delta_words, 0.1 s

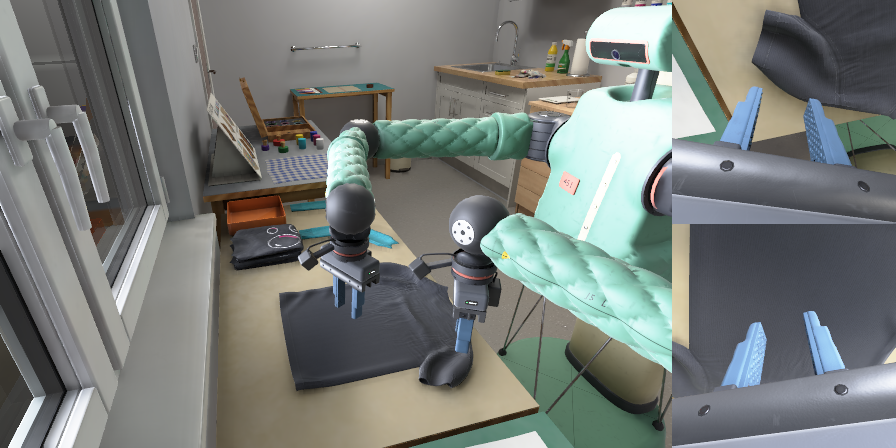R 5 493 631, -4 100 2, -68 -4 73, 36. L 197 485 531, -3 100 -3, 27 4 96, 40. Base. Camera 577, -2 45 89, 100 4 0

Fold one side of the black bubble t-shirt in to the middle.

R left 22 down 8 near 33 cw 9 close 3 L left 5 down 8 near 7 ccw 9 B500500500
